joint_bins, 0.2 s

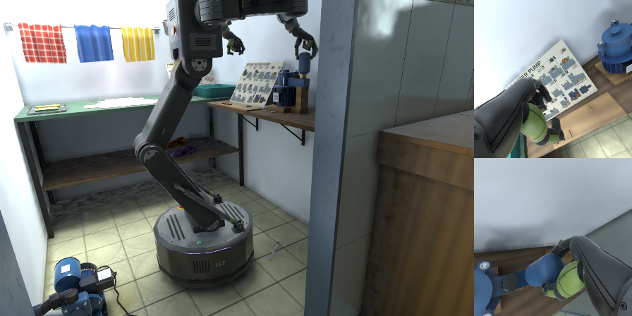R joints 94 11 -90 82 58 -99 101, 565 -33 1044, 0 0 -100, 83 -55 0, 50, tips 12 13 124, 23 79 125, 6 78 125, -10 42 56, -22 42 51. L joints 57 98 -46 142 70 -73 59, 346 339 1064, 0 0 -100, -99 -15 0, 20, tips 17 -23 106, 17 -71 107, 6 -44 74, -9 -40 66, -22 -39 60. Torso joints 454. Base. Camera -316 -1296 1027, 35 88 -32, 93 -38 -3

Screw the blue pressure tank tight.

139 100 110 81 162 103 187 93 128 128 128 128 128 128 128 128 128 128 128 128 128 128 128 129 128 129 128 129 127 127 53 128 128 128 128 128 128 128 128 128 128 128 128 128 128 128 127 128 128 128
